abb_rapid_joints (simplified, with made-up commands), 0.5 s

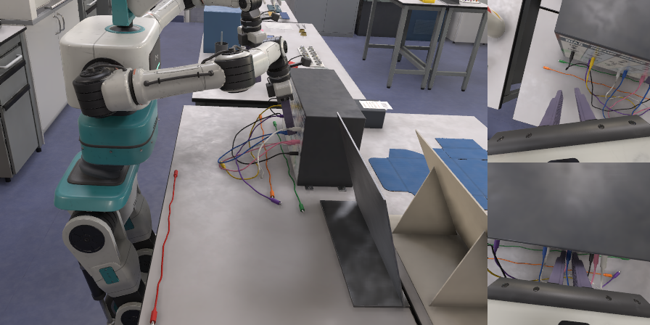R joints 101 -1 -98 71 -93 80 -107, 544 62 996, 28 0 -96, 0 -100 0, 16. L joints 126 62 -112 110 102 -92 70, 441 320 1072, 13 6 -99, 42 -91 0, 30. Torso joints 383. Base. Camera 323 -1235 1593, 6 87 -48, 100 -3 5
T_ROB_R: MoveAbsJ [100.8,-1.1,-98.2,71.2,-92.9,80.4,-107.2], v10, fine, tool0;
T_ROB_R: g_MoveTo 16.0;
T_ROB_L: MoveAbsJ [126.5,61.6,-112.0,110.0,101.5,-91.7,70.4], v10, fine, tool0;
T_ROB_L: g_MoveTo 30.4;
Set_torso [383.0];
Set_base [0.0,0.0,0.0];

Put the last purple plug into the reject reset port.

T_ROB_R: MoveAbsJ [101.5,-1.1,-97.7,71.5,-92.2,81.4,-107.0], v10, fine, tool0;
T_ROB_R: g_MoveTo 20.8;
Set_base [-0.2,-0.1,0.0];
